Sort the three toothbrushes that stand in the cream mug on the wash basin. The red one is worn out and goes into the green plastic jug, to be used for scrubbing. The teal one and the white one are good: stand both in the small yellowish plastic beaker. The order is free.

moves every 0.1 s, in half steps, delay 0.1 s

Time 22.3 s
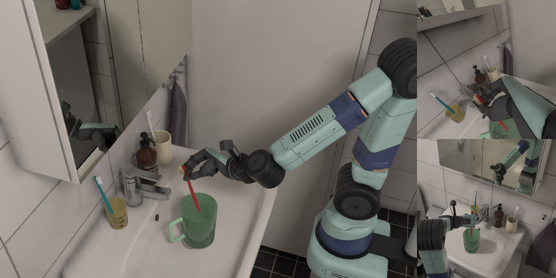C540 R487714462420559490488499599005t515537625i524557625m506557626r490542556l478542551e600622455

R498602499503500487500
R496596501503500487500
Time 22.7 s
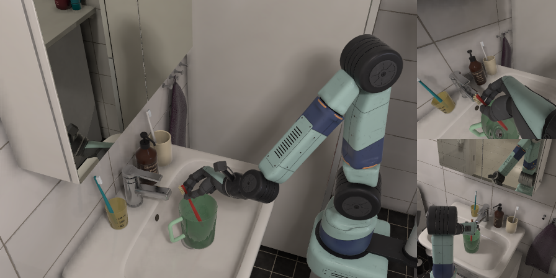C540 R487732462425565491487499599005t515537625i524557625m506557626r490542556l478542551e581624460

R500550500
R498536501501500496500e457514518
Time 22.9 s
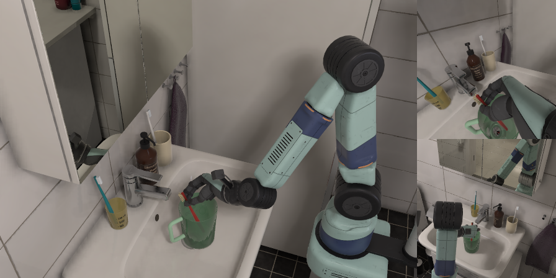C540 R487737462426567491487499599005t515537625i524557625m506557626r490542556l478542551e575626462

R500522500
R500510500499500498500
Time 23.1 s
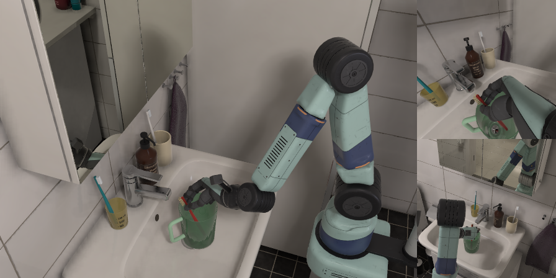C540 R486740462427568491487499599005t516537625i524557625m506557626r490542556l478542551e573627463

hold
Rt498515495r500501499
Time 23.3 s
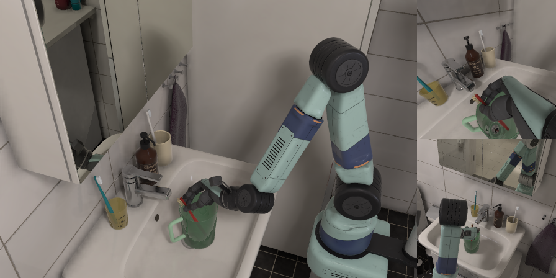C540 R486740462427568491487499599005t517537625i524557625m506557626r490542556l478542551e572627463

hold
Rt498511496i499495498m500494497r500501500
Rt499504499i500498500m500498499r500500501
Rt500499500i500501500m500501500
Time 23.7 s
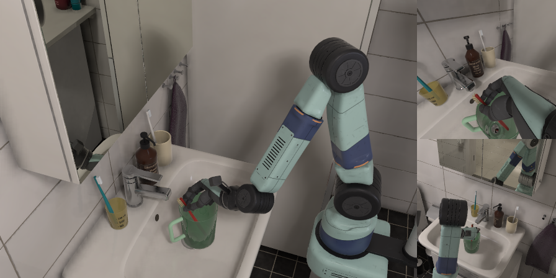C540 R486740462427568491487499599005t517537625i524558625m507557626r490543556l478542551e572627463

Rt500497500i500503500m499503500r500499500
Rt500495500i500505500m500505500
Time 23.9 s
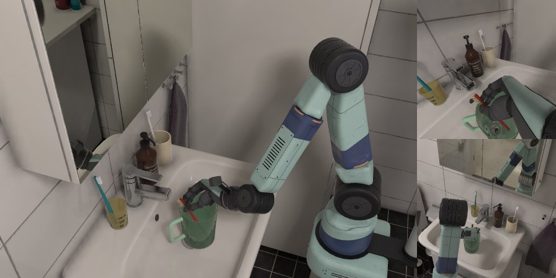C540 R487741462427568491487499599008t517535625i524559625m506558626r490543556l478542551e572627463

Rt499489499i500511500m500510499r500498504l500498503
Rt499492500i499507500m500508500r500499504l500499503
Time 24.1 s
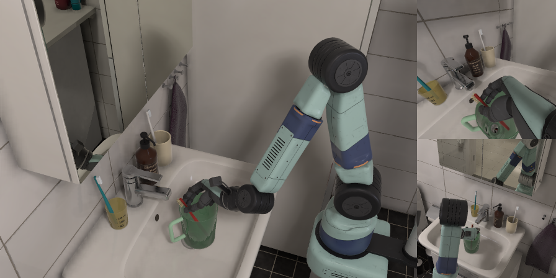C540 R487741462428568491487499599014t517533625i524562625m506561626r490542556l478542551e572627463

Rt499495500m500504500l501498505
Rt499499500r500500506l501499502
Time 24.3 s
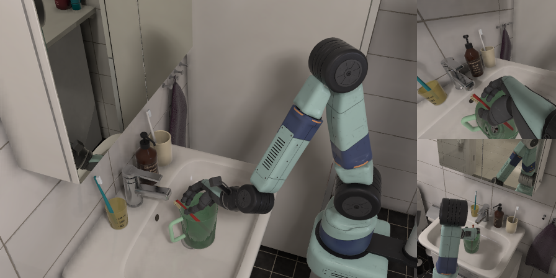C540 R487741462428568491487499599026t516526625i524568625m506567625r490541560l478541554e572627463

Rl500500502
R502496501l500500502
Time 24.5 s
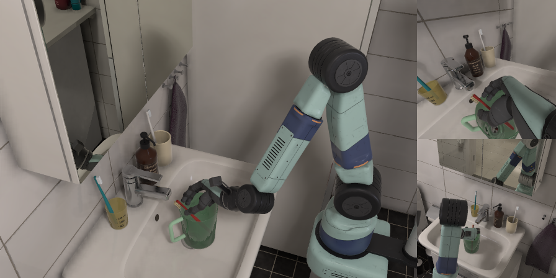C540 R487741462428568491487499599026t516526625i524568625m506567626r490541563l479540556e572627463

R509484502r500500502
R518466506l500500502
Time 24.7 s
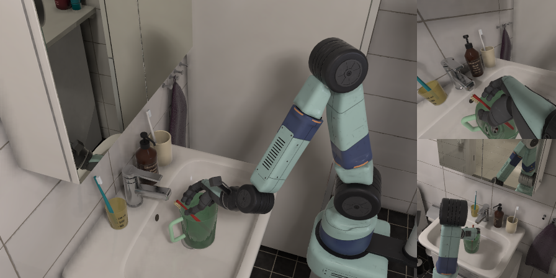C540 R487741462428568491487499599026t515526624i523568625m506567626r490541565l478540557e573627463

R534444520499504504500l500500502
R545428538501508510500
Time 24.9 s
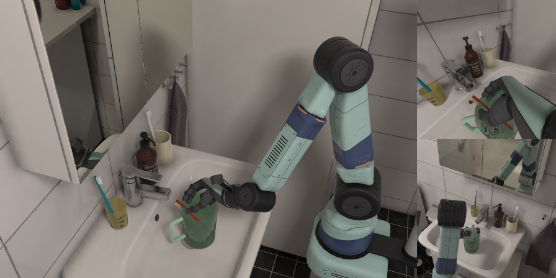C540 R489738462427568491487499599026t515526624i523568625m506567626r490540566l478540558e581625461

R537428567500512515500
R514436591498514517500l501499501
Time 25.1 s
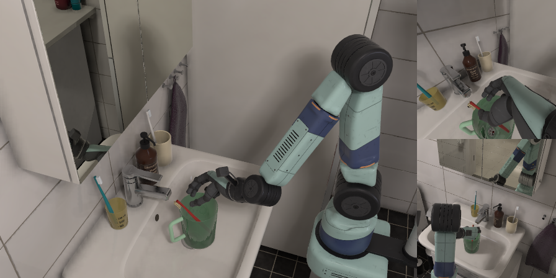C540 R493731466425566493490499599026t515526624i523568625m506567626r490540566l478540559e592623458

R484452612498516517500
R465462617498514517500
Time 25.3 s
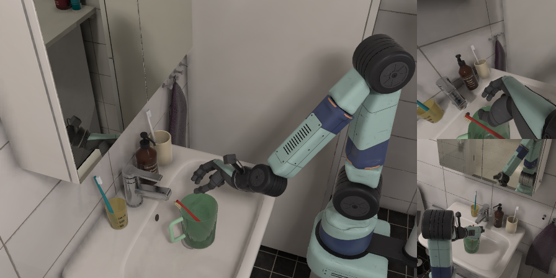C540 R493725475421562496494499600026t515526624i523568625m506567626r490540566l479539560e597622456

R454470620500514515500
R451472619500514516500
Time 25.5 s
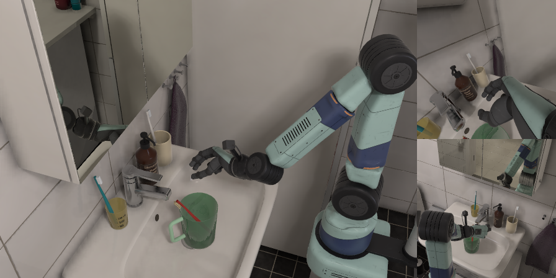C540 R490722485418558499499499600026t515526624i523568625m506567626r490540566l479539560e595622458

R451474619500516516500
R451474617498514517500
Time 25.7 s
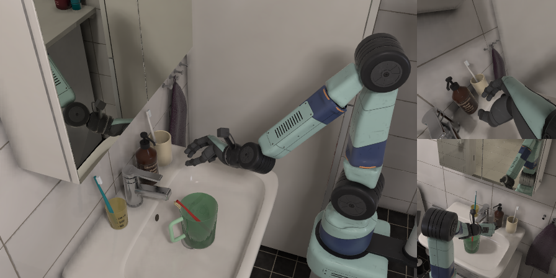C540 R485719496416554503503499600026t515526624i523568625m506567626r490540566l479539560e591623461

R448476615500514515500
R449476609500512515500
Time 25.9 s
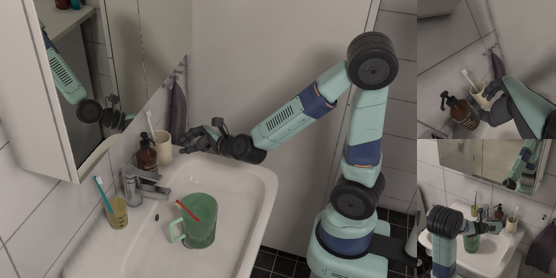C540 R481717506413550506507500600026t515526624i523568625m506567626r490540566l479539560e586624464

R449482595499512513500
R452488575499510513500
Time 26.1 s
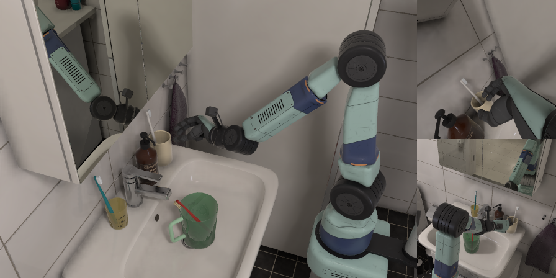C540 R476715516412546509511501599026t515526624i523568625m506567626r490540566l479539560e582625468

R458496551499510511500
R466500528500508508500
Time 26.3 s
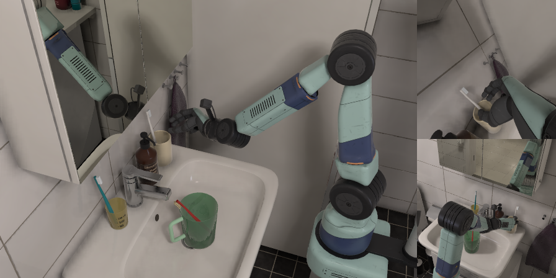C540 R472714522411543512514501599026t515526624i523568625m506567626r490540566l479539560e578626471

R480502512500506506500
hold
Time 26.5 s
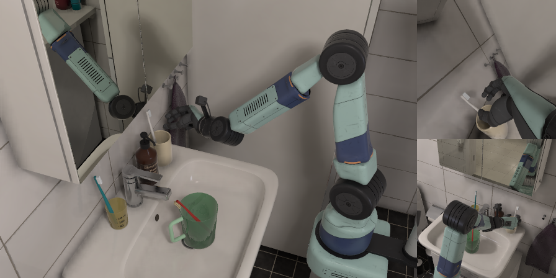C540 R469714525410541514516502599026t515526624i523568625m506567626r490540566l479539560e576627472

R498500501
hold
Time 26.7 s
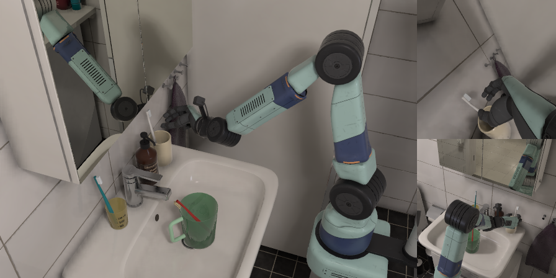C540 R468714525410540514517502599026t515526624i523568625m506567626r490540566l479539560e575627473

hold
R486506502
R471512506
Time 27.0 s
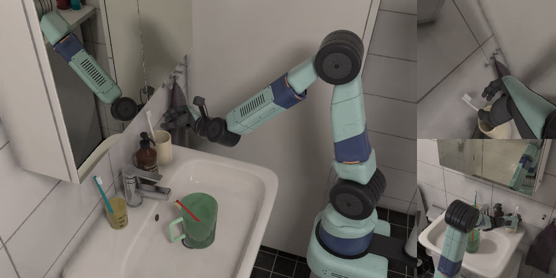C540 R468714525409540515517502599026t515526624i523568625m506567626r490540566l479539560e575628473

R455520508
R451522509
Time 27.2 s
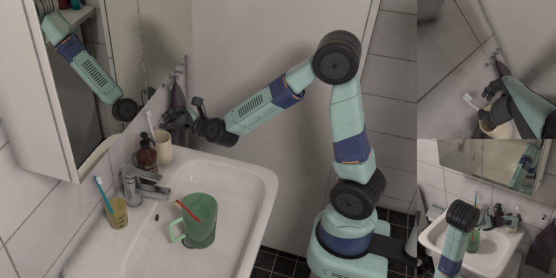C540 R465715526410540515517502599026t515526624i523568625m506567626r490540566l479539560e572629475

R454520506e460522529
R464516505
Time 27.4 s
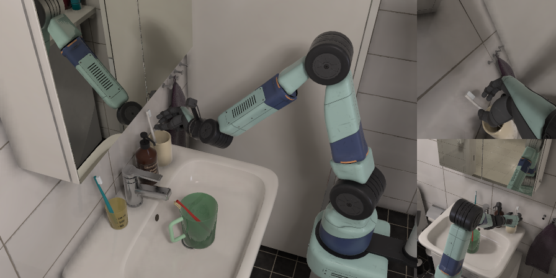C540 R461717526410540515517502599026t515526624i523568625m506567626r490540566l479539560e568631477

R480510503
hold
